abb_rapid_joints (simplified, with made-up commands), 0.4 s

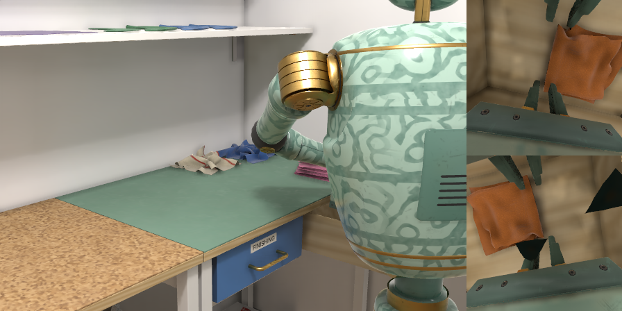R joints 56 17 -70 63 94 -87 -68, 496 -86 703, -14 25 -96, 75 65 6, 19. L joints 68 7 -102 80 83 -86 58, 418 1 704, 5 4 -100, -75 -65 -6, 19. Torso joints 306. Base. Camera -1020 561 1312, 96 -15 -24, -16 -99 0
T_ROB_R: MoveAbsJ [56.2,17.4,-69.6,63.0,94.0,-87.2,-67.6], v10, fine, tool0;
T_ROB_R: g_MoveTo 18.9;
T_ROB_L: MoveAbsJ [67.9,7.3,-102.2,79.7,83.0,-85.7,57.5], v10, fine, tool0;
T_ROB_L: g_MoveTo 19.1;
Set_torso [305.9];
Set_base [0.0,0.0,0.0];

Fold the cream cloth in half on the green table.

T_ROB_R: MoveAbsJ [58.1,20.8,-70.1,71.7,95.7,-91.3,-60.4], v100, fine, tool0;
T_ROB_R: g_MoveTo 23.5;
T_ROB_L: MoveAbsJ [71.4,8.5,-101.5,85.5,87.0,-90.4,62.1], v100, fine, tool0;
T_ROB_L: g_MoveTo 23.6;
